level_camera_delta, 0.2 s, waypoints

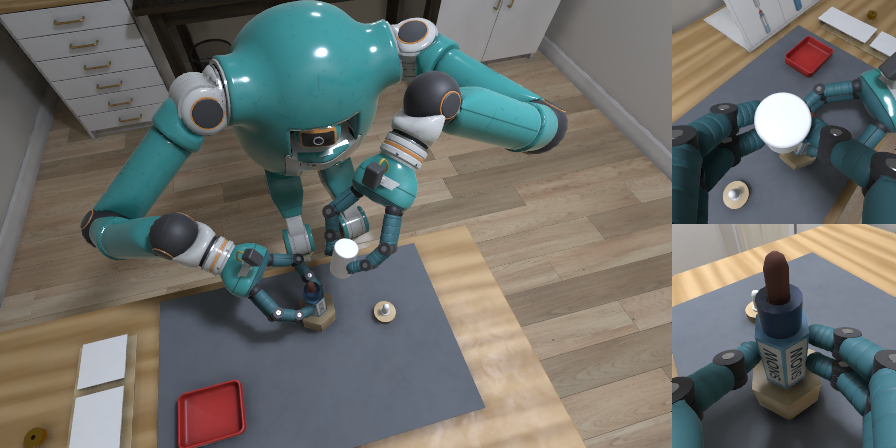R -55 567 223, 86 43 -26, -30 2 -95, 30, tips 0 -24 145, 12 23 146, -12 23 146. L 7 440 236, -48 61 -63, -79 0 61, 25, tips 0 22 145, 12 -21 146, -12 -20 146. Base. Camera 1496, -1 84 55, 100 1 0

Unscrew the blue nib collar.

R483479505508509508505t500498500i500504500m500503500 L546490511497504502486t500475489i500519493m500519493 B500500500
